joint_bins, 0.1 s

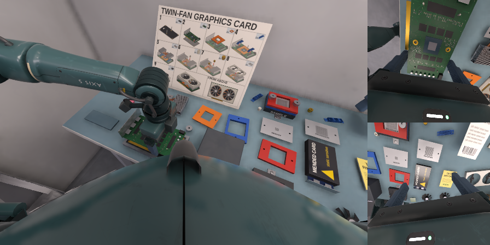R joints 74 92 -60 105 94 -104 13, 345 -490 205, 0 -1 -100, 1 -100 1, 110. L joints 92 28 -105 120 -96 77 -21, 340 64 59, 1 0 -100, 91 -42 1, 99. Torso joints 357. Base. Head 0 54. Camera 102 0 472, 58 0 -81, 0 -100 0

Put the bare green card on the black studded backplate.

128 128 128 128 128 128 128 255 127 128 127 127 127 127 128 217 128 128 128 128 128 128
